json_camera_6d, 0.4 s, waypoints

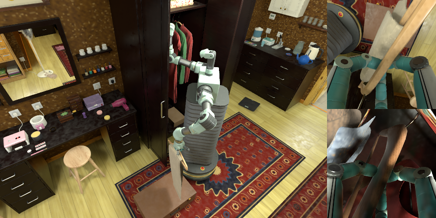R -75 -833 1976, -59 -31 75, 76 -54 37, 7, tips 0 -16 132, 3 8 129, -9 4 132. L 128 358 1584, 5 74 67, -23 66 -71, 0, tips 0 5 133, 5 -4 133, -5 -4 132. Camera 2275, 0 -75 -67
{"right": {"position": [-0.075, -0.833, 1.976], "rotation": [-0.289, -0.781, -0.554, 0.757, -0.540, 0.367], "gripper": 0.007, "thumb": [0.000, -0.016, 0.132], "index": [0.003, 0.008, 0.129], "middle": [-0.009, 0.004, 0.132]}, "left": {"position": [0.128, 0.358, 1.584], "rotation": [0.972, 0.115, -0.203, -0.227, 0.663, -0.713], "gripper": 0.000, "thumb": [0.000, 0.005, 0.133], "index": [0.005, -0.004, 0.133], "middle": [-0.005, -0.004, 0.132]}}

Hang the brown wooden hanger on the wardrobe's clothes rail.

{"right": {"position": [-0.074, -0.809, 1.995], "rotation": [-0.287, -0.780, -0.556, 0.758, -0.540, 0.366], "gripper": 0.000, "thumb": [0.000, 0.003, 0.117], "index": [-0.011, -0.005, 0.109], "middle": [0.004, -0.010, 0.122]}, "left": {"position": [0.128, 0.356, 1.582], "rotation": [0.973, 0.117, -0.201, -0.227, 0.664, -0.713], "gripper": 0.021, "thumb": [0.000, -0.014, 0.116], "index": [-0.019, 0.010, 0.107], "middle": [0.018, 0.010, 0.106]}}
